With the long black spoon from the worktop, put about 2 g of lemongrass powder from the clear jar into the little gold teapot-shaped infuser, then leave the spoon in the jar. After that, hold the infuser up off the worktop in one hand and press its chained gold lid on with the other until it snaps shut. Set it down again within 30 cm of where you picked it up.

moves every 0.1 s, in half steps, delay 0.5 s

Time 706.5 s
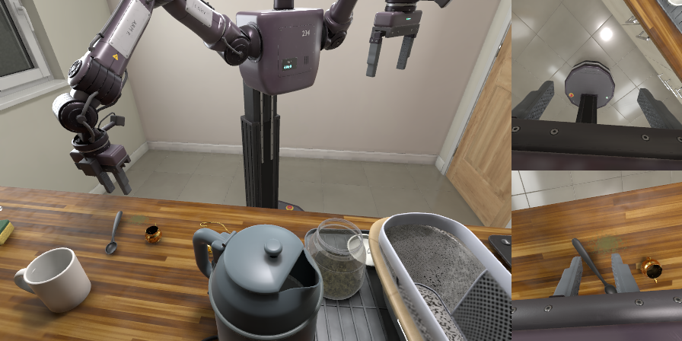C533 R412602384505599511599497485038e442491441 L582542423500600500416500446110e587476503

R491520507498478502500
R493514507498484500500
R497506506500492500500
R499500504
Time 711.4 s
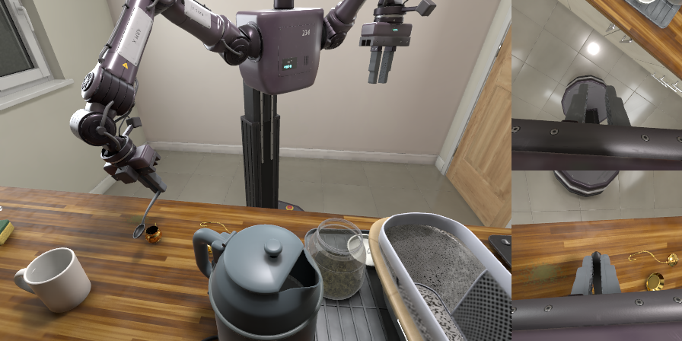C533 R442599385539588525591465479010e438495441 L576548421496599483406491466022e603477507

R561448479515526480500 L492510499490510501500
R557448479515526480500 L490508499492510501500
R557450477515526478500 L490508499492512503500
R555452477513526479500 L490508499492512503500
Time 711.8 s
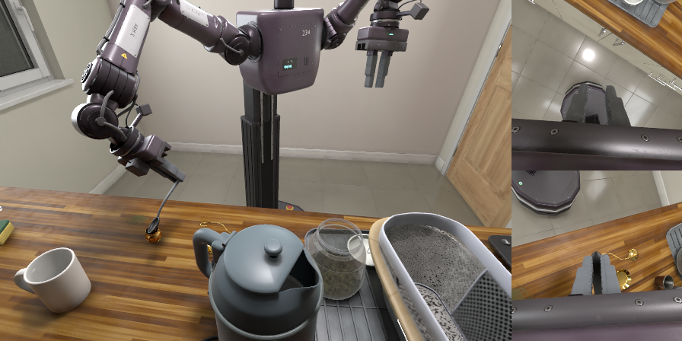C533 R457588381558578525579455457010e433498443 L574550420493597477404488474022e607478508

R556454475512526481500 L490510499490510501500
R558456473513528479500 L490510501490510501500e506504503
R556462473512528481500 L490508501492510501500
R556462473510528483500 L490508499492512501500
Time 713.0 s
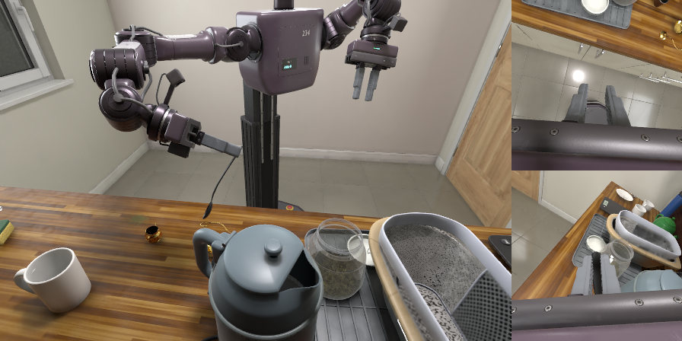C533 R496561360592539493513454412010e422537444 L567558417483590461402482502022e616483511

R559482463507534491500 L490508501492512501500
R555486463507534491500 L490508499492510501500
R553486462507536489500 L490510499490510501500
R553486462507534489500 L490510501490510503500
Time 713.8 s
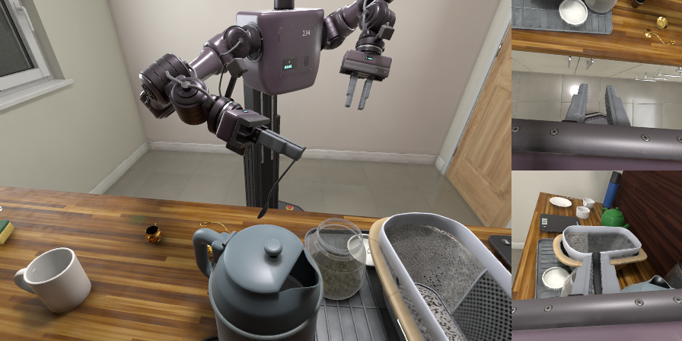C533 R522554343584528453461469413010e434562439 L562562415474584453404482521022e621487511

R538494471508532485500 L490508499490510501500e503508494
R538496473508530483500 L492508501490510503500e504508497
R533498478508526485500 L492506501492510501500e505510495
R524500483506522487500 L494504501496508501500
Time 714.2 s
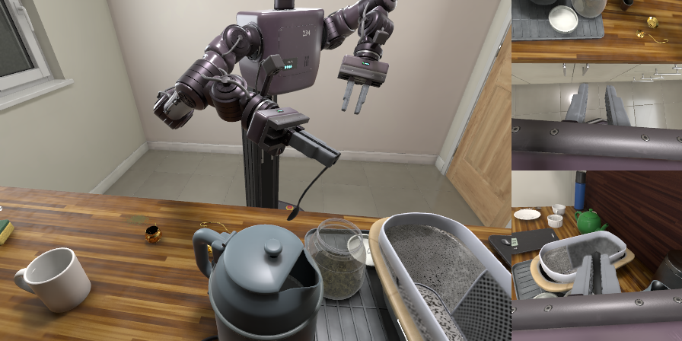C533 R533552334571525435438479424010e445568435 L560564414469581450406483531022e623490511

R515498490503516488500 L496502501496504501500
R509498495501510492500 L498500504498502500500
R504498501
R502498502500502500500
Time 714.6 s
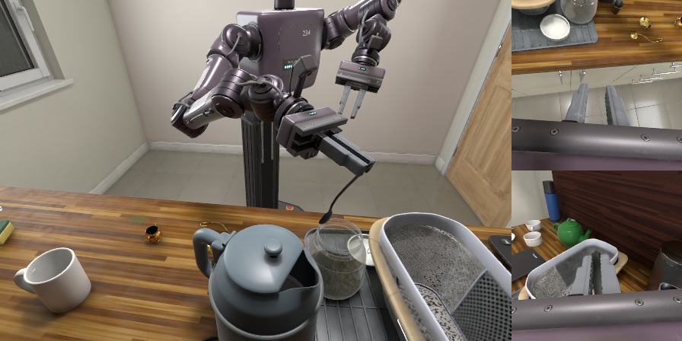C533 R541552327557522421420492440010e456573432 L558566413464577447409484539022e624491511

R499498504
hold
hold
hold
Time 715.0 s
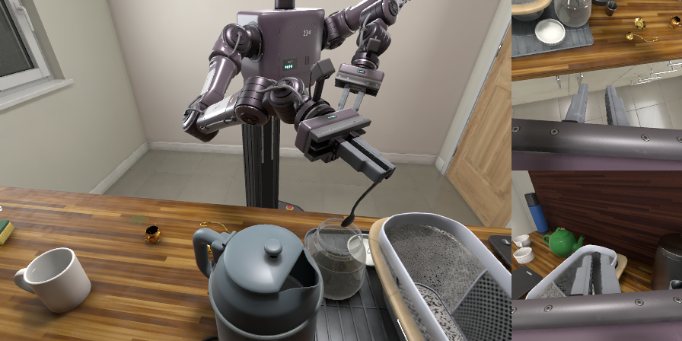C533 R545552324550520416414500449010e460574431 L557567413462576447411485542022e625492510

hold
L501498506
hold
hold
hold
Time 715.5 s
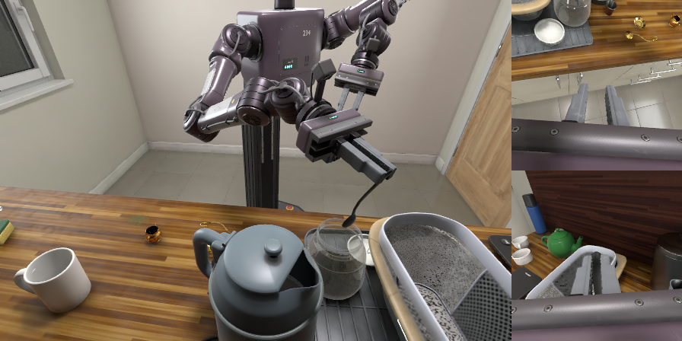C533 R545552324550521416414500449010e461574431 L557567413462576447411485542022e625492510

R499506504
R499516504498500500500
R497534506496498499500
R497552510494498499500
R495564511494500497500 L499498504
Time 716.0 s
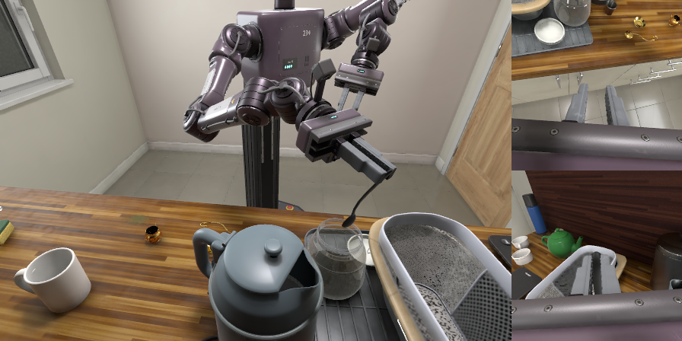C533 R545552324550521416414500449010e461574431 L557567414462576447411485542022e625492511

R495570511492500497500
R494568513492500497500
R494562513492500497500
R494552513492500497500
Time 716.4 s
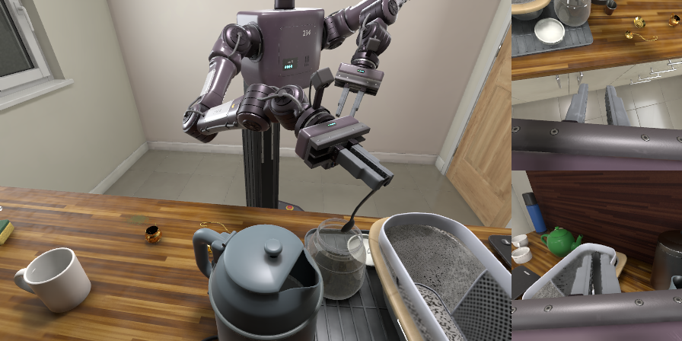C533 R544558324550519416414499448010e458577434 L557567413462576447411485542022e625492511

R494546513494500497500
R495538511500500500500e497506506
R497530508507500505500
R500522502515500510500
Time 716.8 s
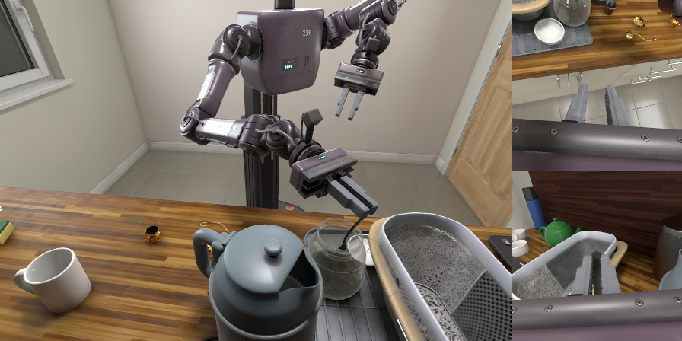C533 R543573326551514415414499448010e455582441 L557567414462576447411485542022e625492511

R502516502521500513500
R499512504523500513500
R499510506521500513500
R499506506523500513500
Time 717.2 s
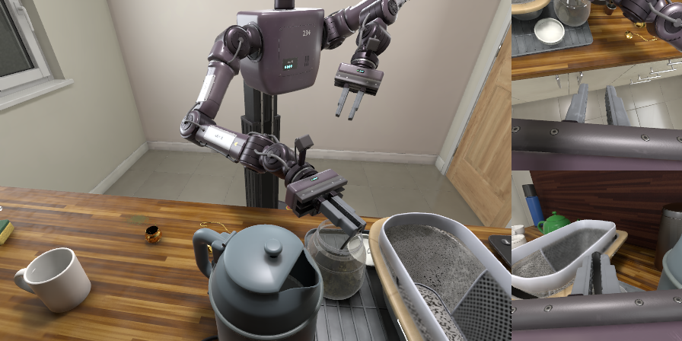C533 R541583328551512415414498448010e453584443 L557567414462576447411485542022e625492511

R500504502525500513500
R502498498523500513500
R507492495521500513500
R509488489519500512500
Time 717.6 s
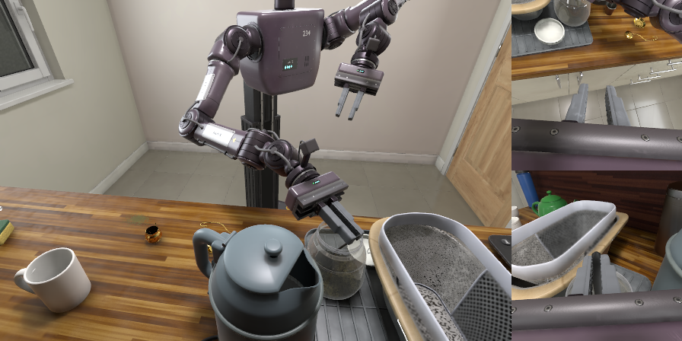C533 R542587328549529418415498448010e454582440 L557567414462576447411485542022e625492511

R510486485519500512500
R512484483519500512500
R512480481519500510500
R517476480517500510500
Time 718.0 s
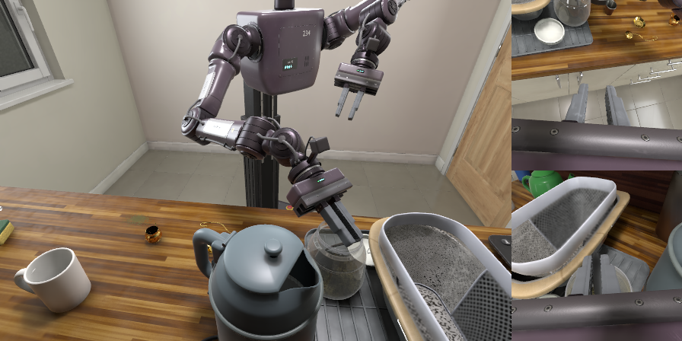C533 R542588328545547424415499448010e460578434 L557567414462576447411485542022e625492511

R519468476515500508500
R519460474513500508500
R517452474511500507500
R515446478509502507500
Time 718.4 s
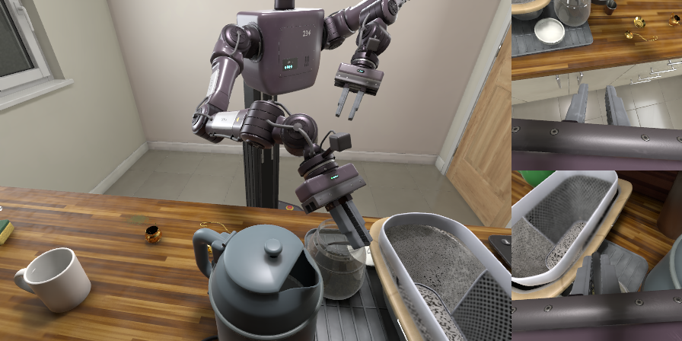C533 R544586323541561432415498447010e472571426 L557567414462576447411485542022e625492511

R510442483509502507500
R493450489509504505500
R470462496507506505500
R439478504507510505500
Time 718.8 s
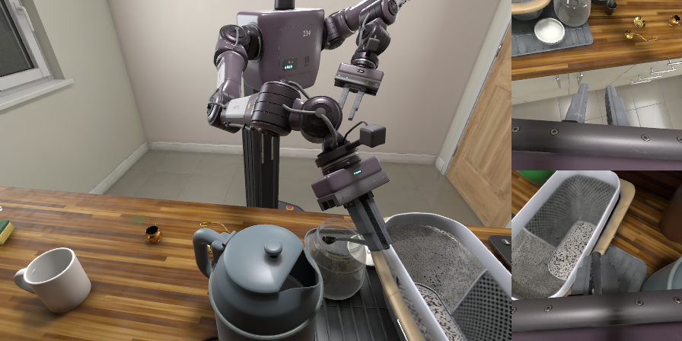C533 R548579317537571440415499447010e485557419 L557567413462576447411485542022e625492511

R414488513508514503500
R405490520506516503500
R404488526506516503500
R405484532506516503500
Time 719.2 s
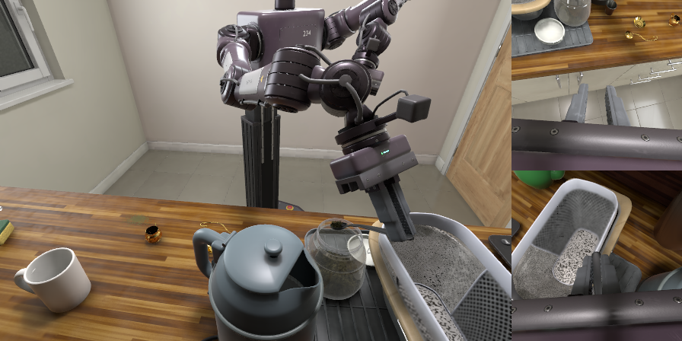C533 R549568313532577445414499449010e491543416 L557567414462576447411485542022e625492511

R411480535504516502500
R434484530502512502500
R457492521502508502500
R470494514500506500500
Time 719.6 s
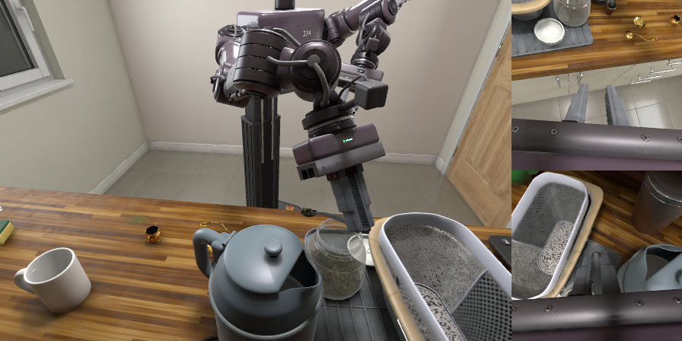C533 R530565315524580445409499458010e483546416 L556567413462576447411485542022e625492511

R474490513498506500500e524522505
R470494514500506500500e545540510
R465502518502506500500e539532509
R441500523500512502500e531536512
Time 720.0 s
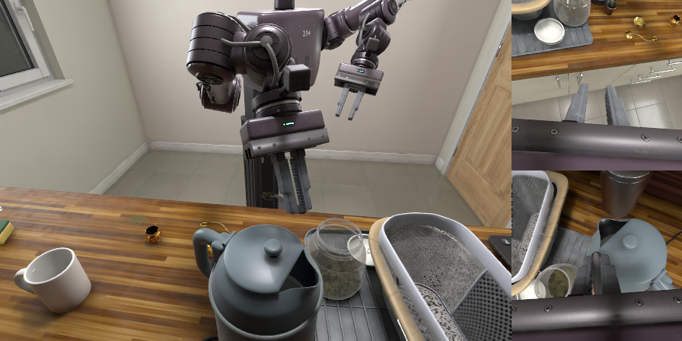C533 R513562320517582445405498467010e477548416 L556567414462576447411485542022e625492511

R416500528500516502500e528542516
R403508530500516502500e514546520
R404514528498518502500e489550521
R404520524496520501500e469556524
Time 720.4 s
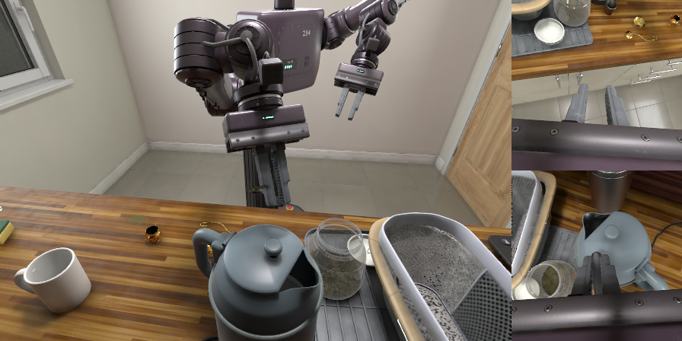C533 R506561322515582444404499472010e483554418 L557567413462576447411485542022e625492511

R404524522494520501500e454556528
R405532518492518499500e443556533
R405538516492518499500
R405542516492518501500
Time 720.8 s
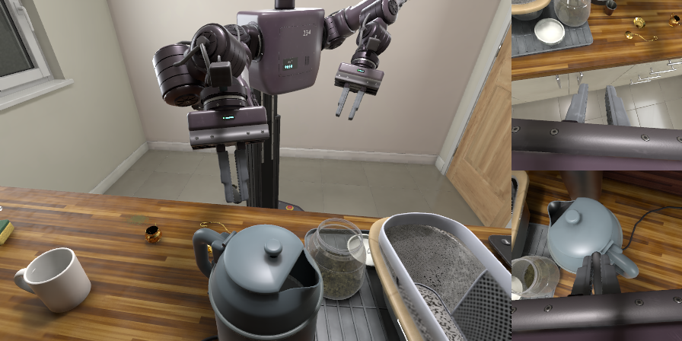C533 R488563327508582443402498482010e488564422 L557567414462576447411485542022e625492511

R407542517492518501500
R409542517494518499500
R413540517494518499500
R423536517494516499500
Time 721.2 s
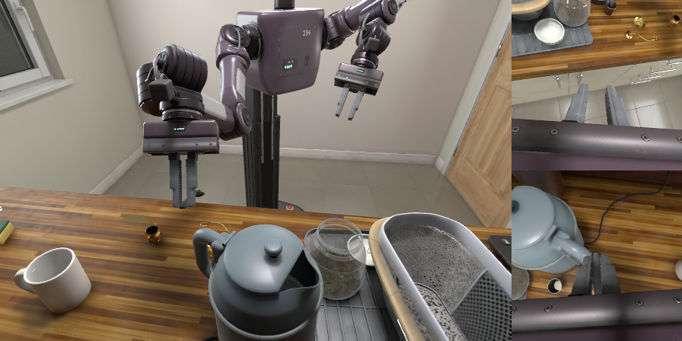C533 R466571330500579439400498497010e477576429 L557567414462576447411485542022e625492511

R434530514494514501500
R448524512494510501500
R458518511496508499500
R473512509498506500500
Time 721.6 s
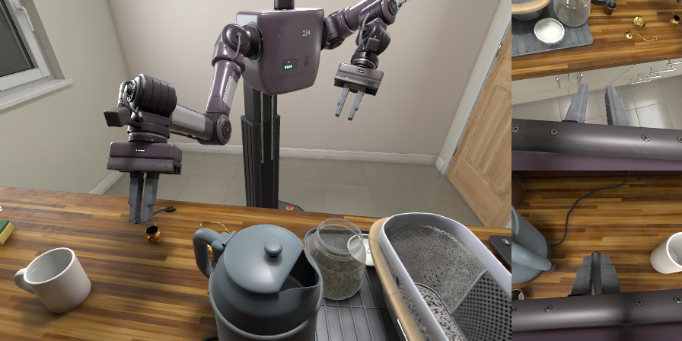C533 R446581333491576435401498511010e461583438 L556567414462576447411485542022e625492511

R485506506
R495502505500502500500
hold
R501498504
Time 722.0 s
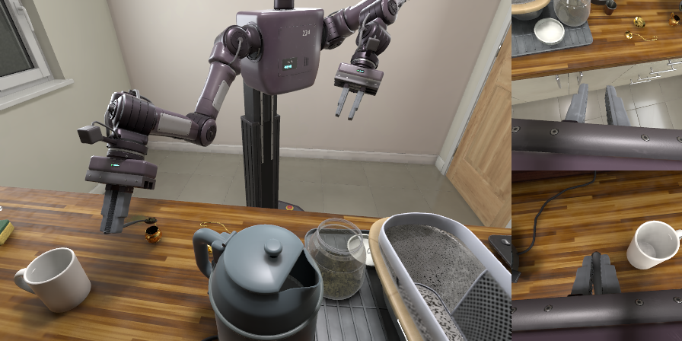C533 R432588335485573433402499520010e452586446 L557567414462576447411485542022e625492511

hold
hold
R501496506496500501500
R501498508492500501500
